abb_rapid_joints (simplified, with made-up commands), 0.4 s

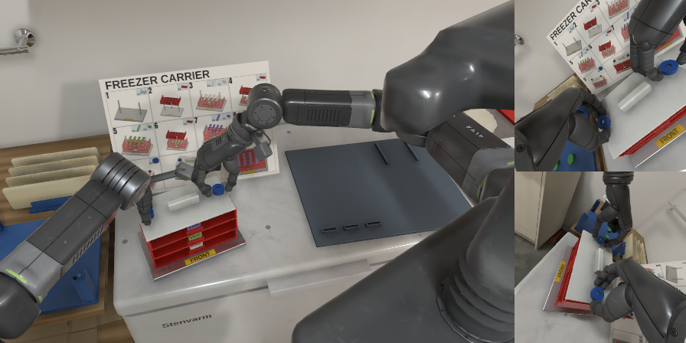R joints 79 28 -82 84 87 -55 -12, 524 -19 137, 0 0 -100, 41 91 0, 29, tips 15 25 124, 24 69 126, 6 68 126, -10 41 61, -22 40 55. L joints 79 41 -84 99 54 -64 50, 543 141 138, -1 0 -100, -97 25 1, 27, tips 14 -26 124, 24 -68 126, 6 -67 125, -10 -40 58, -22 -41 52. Torso joints 356. Base. Camera -43 246 782, 61 -39 -69, -54 -84 0
T_ROB_R: MoveAbsJ [78.8,27.8,-82.1,84.1,87.0,-55.0,-12.4], v10, fine, tool0;
T_ROB_R: g_MoveTo 28.8;
T_ROB_R: Set_thumb [14.5,24.6,124.1];
T_ROB_R: Set_index [24.0,68.6,125.7];
T_ROB_R: Set_middle [5.9,68.3,125.5];
T_ROB_R: Set_ring [-10.3,40.7,61.4];
T_ROB_R: Set_little [-21.8,39.9,55.4];
T_ROB_L: MoveAbsJ [79.1,41.5,-84.1,99.4,54.4,-63.7,49.6], v10, fine, tool0;
T_ROB_L: g_MoveTo 27.0;
T_ROB_L: Set_thumb [14.4,-25.5,123.7];
T_ROB_L: Set_index [23.8,-67.9,125.5];
T_ROB_L: Set_middle [6.2,-67.1,124.8];
T_ROB_L: Set_ring [-9.7,-40.4,58.1];
T_ROB_L: Set_little [-22.1,-40.6,52.4];
Set_torso [356.3];
Set_base [0.0,0.0,0.0];

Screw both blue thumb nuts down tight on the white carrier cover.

T_ROB_R: MoveAbsJ [77.9,16.2,-75.4,58.6,108.5,-78.9,-69.9], v300, fine, tool0;
T_ROB_R: g_MoveTo 26.6;
T_ROB_R: Set_thumb [14.5,26.7,124.5];
T_ROB_R: Set_index [23.6,64.9,125.6];
T_ROB_R: Set_middle [5.9,65.3,125.5];
T_ROB_R: Set_ring [-10.3,40.4,66.1];
T_ROB_R: Set_little [-21.1,39.1,59.8];
T_ROB_L: MoveAbsJ [78.5,30.4,-83.5,96.5,43.0,-93.2,91.7], v150, fine, tool0;
T_ROB_L: g_MoveTo 27.6;
T_ROB_L: Set_thumb [14.9,-24.1,124.7];
T_ROB_L: Set_index [23.8,-64.5,125.5];
T_ROB_L: Set_middle [6.2,-66.5,125.3];
T_ROB_L: Set_ring [-9.7,-40.2,65.3];
T_ROB_L: Set_little [-21.2,-39.1,58.4];
Set_base [-0.1,0.1,0.0];
